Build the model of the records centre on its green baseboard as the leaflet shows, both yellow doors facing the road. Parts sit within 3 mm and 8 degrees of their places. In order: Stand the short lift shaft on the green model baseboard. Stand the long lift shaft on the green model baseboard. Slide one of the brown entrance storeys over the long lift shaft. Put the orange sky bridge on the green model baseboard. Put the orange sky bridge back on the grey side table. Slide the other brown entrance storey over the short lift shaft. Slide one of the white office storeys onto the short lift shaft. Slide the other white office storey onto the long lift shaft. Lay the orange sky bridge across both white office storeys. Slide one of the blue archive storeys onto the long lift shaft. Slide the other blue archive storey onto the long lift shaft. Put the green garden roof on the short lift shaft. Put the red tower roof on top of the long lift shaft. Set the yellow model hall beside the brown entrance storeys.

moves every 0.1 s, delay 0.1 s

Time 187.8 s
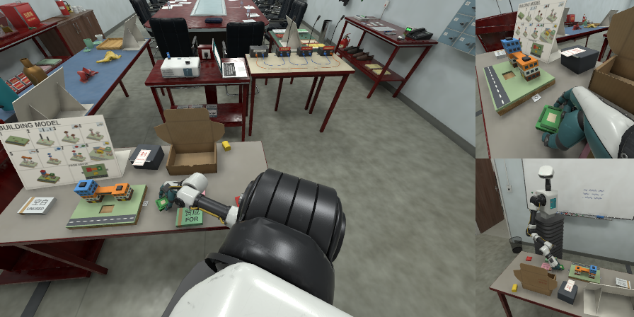C548 R419676346451580464441500581036t515511624i515582625m506544574r490540566l479539559e522629297 E435548

Rt501508499i501490499
Rt502524496i503475495m500500497r500500497l500500498
Rt503538490i504463489
R500499499t503539489i504463488m500500497l501500497
R500494500t503541488i505462487m500500497r500500497l501501497
R500487500t503537489i506465489m500500497
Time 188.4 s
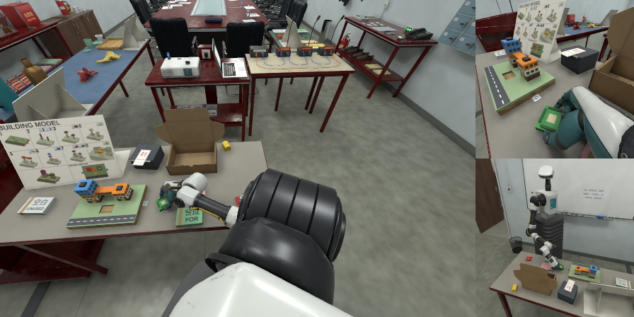C548 R419676346451580464441500581031t515515624i513577625m507544571r490540563l479539557e522629297 E435548

R499481499t502533492i504469491m500500497r500500497l500500498
R500479499t503528494i501472493m500500497r500501497l500500498
R500483500t503525495i502475495m500500497l500500498
R500490500t503521496i502479496m500500497r500501497l500501498
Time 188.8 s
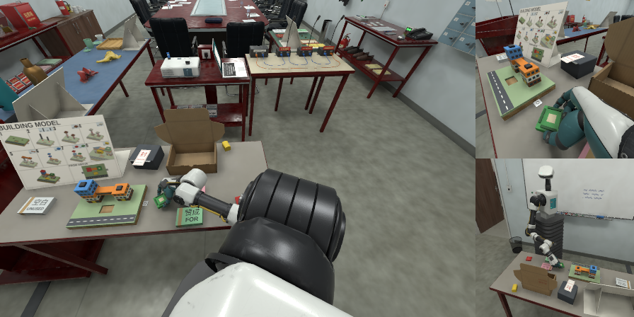C548 R419668346451580464441500581031t514515624i516577625m507544567r490540560l479540554e524628298 E435548

R499495499t502518497i501481497m500500497
Rt502517498i501482497m500501498r500501498l500501499
Rt502519497i502480496l500501499
Rt502522496i503478495r500501499
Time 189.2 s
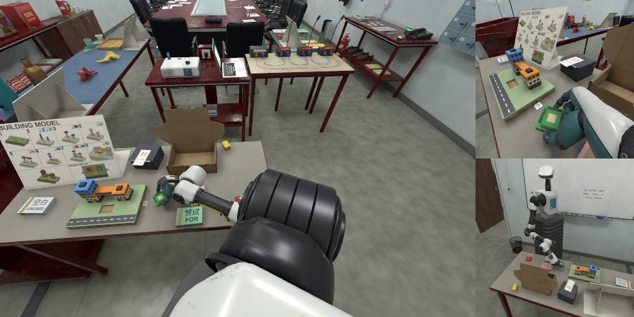C548 R419665346451580464441500581031t515514624i515578625m507544563r490541557l478541552e525628299 E435548

R499500499500501500500t502525495i503476495r500501499
R495496501500503500500t502526494i503475494
R489491502501506500500t502527494i503474494
R482485504501510499500
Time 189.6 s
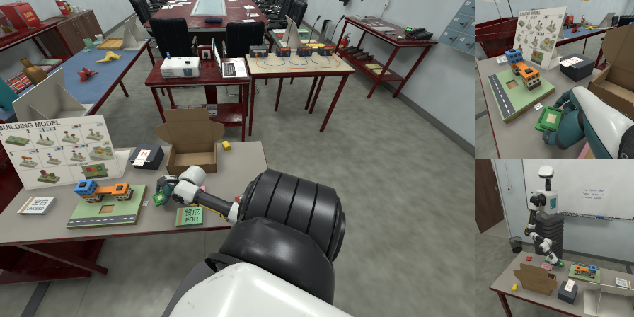C548 R418665347451580465442500582031t515514624i516577625m507545563r490542556l478541551e524628299 E435548

R478481505501514499500i502474494
R476480506501516500500
R477481506501516501500
R477481505500516501500
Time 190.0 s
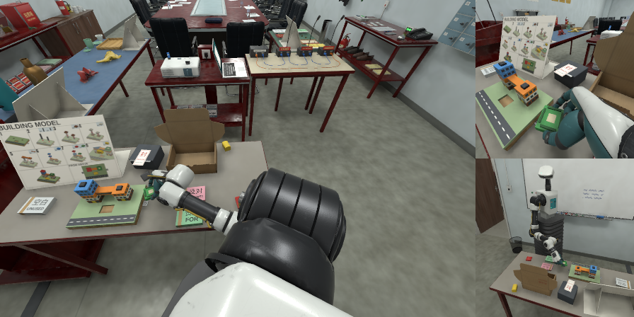C548 R410657349446580476458499591031t515515624i515577625m507545563r490543556l478541551e512630293 E435548

R476482504500516501500t502525495i503475494
R475485503500515500500
R474488502500513500500t502524495i502476495
R476493501500510500500
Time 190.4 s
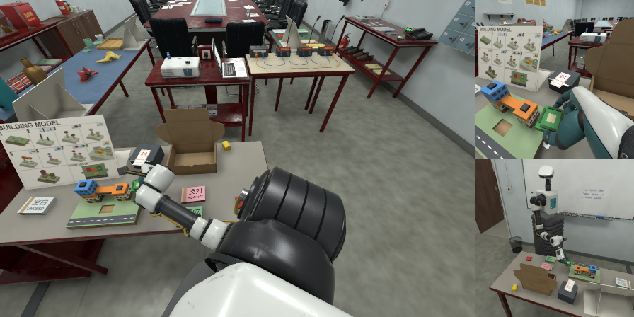C548 R399650352440580489480499598031t515515624i516578625m507545563r490543556l478541551e497630287 E435548

R479498500500508500500
R486500499i503477495
R494501498t502523496i503477495
R499501499t501522496
